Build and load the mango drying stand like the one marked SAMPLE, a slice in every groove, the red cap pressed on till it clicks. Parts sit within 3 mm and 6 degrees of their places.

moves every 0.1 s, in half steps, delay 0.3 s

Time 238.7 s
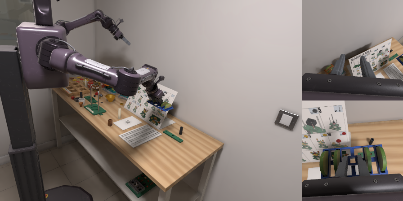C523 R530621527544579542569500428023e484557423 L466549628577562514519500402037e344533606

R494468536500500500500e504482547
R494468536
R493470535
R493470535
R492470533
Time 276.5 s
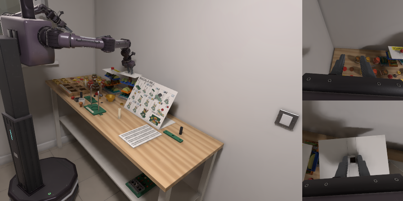C523 R469617662521590537587500451023e436545564 L312549735559562552566500425037e218533653

R499506496
hold
hold
hold
hold
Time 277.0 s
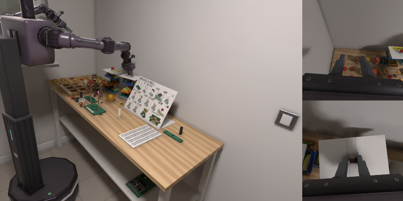C523 R469622662521591537587500451023e435547565 L312549735559562552566500425037e218533653

hold
hold
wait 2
R497488492
R494474487
R488454479
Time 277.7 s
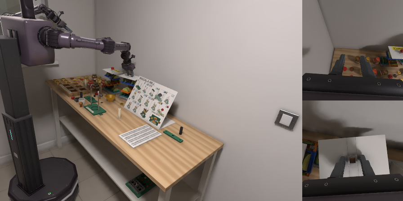C523 R469623662521591537587500451037e435547565 L312549735559562552566500425037e218533653

R481440470e510472476
R470446468501494502500
R454466469501486502500
R435496475500478500500
R422520480500470500500
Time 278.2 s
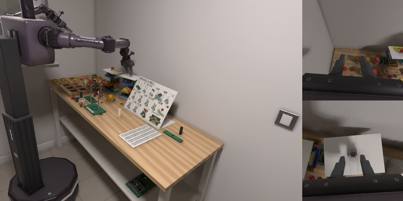C523 R465612658521590538587500451037e438542557 L312549735559562552566500425037e218534653

R410534481501464502500
R404538480502462503500
R403538478502462503500
R405538477503462500500
R405538477503462500500e500508493
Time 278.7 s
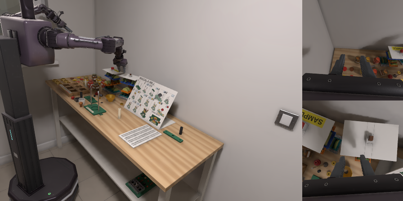C523 R448614652512590542596500472037e439544549 L312549735559562552566500425037e218534654

R403538478501462502500
R405538477501462502500
R404540475501462502500
R404538475503464500500
R404536475503464500500
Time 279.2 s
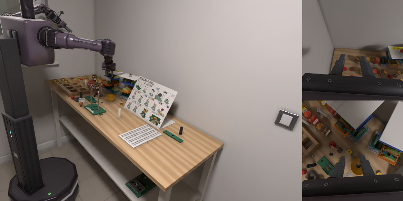C523 R418626647493589544599502512037e439548544 L312549735559562552566500425037e218533654

R404536475502462503500
R405538477502462503500
R405538474503462500500e492518533
R405538474503462500500
R405536474503462500500
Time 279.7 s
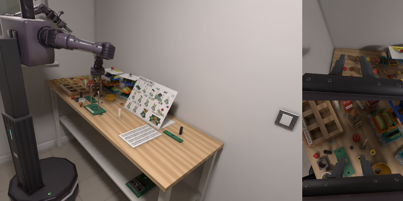C523 R394635642478589541590502543037e439553547 L312549735559562552566500425037e218533654

R407538473501462502500
R407538473501464502500
R408538475503464500500
R418546475503462500500e474526553
R433552479501464502500
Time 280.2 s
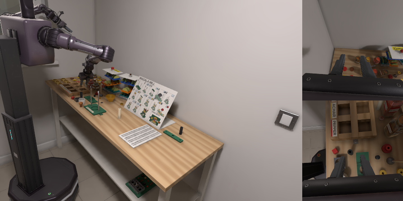C523 R368646635464588532569502572037e436560556 L312549735559562552566500425037e218533653

R455558485501466502500
R476558487503470500500
R491546491503480500500
R498530494501488502500
hold
